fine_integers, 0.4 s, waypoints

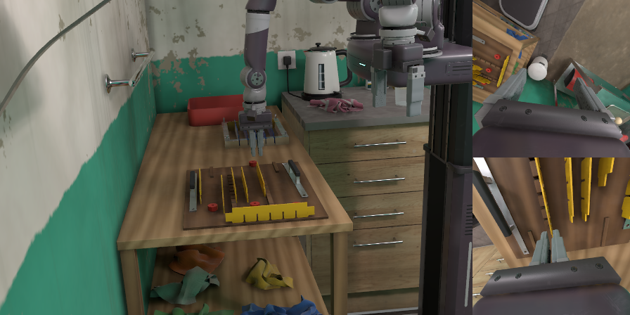R 428 -81 84, 0 0 -100, 100 0 0, 10. L 186 434 317, -1 0 -100, -35 94 0, 94. Base. Camera 560 1507 571, -4 -95 -30, -100 6 -6
42818,-8063,8363,-22206,-22197,-60,989,18649,43441,31706,5588,-30853,46,9400,0,0,0

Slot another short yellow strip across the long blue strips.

42753,-8115,4939,-22110,-22291,-39,995,18649,43426,31712,5588,-30853,49,9400,1,0,0
